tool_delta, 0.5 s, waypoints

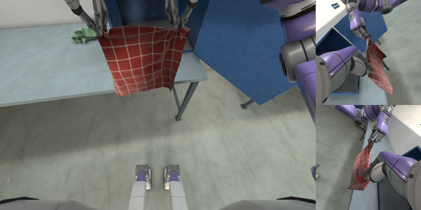R 58 156 344, 0 100 0, -100 0 9, 0, tips 15 39 125, 21 49 125, 5 49 126, -13 47 122. L -157 152 306, 0 100 0, -91 0 -42, 0, tips 14 -44 124, 23 -47 124, 4 -50 127, -13 -47 122. Base. Head 0 62. Camera 1284, 0 88 47, 100 0 0

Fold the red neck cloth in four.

R500500500500500500500t507545472i496473485m500486492r500500500 L499499500500500500500t503481492i497510495m500509496r500500500 B500500500 E500500
